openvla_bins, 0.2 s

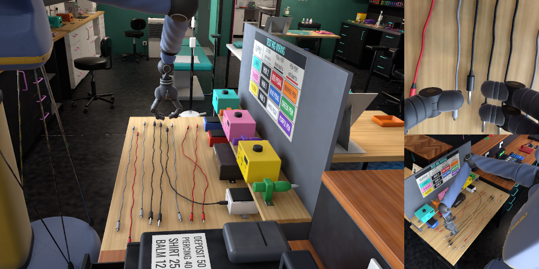R -179 -81 1618, -4 90 43, -99 2 -13, 18, tips 0 -21 158, 15 20 160, -15 20 160. Base. Camera 1501, 5 -90 -43

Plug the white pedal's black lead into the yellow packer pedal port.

128 152 135 129 132 125 26 128 128 128 128 128 127 128 128 128 128 128 128
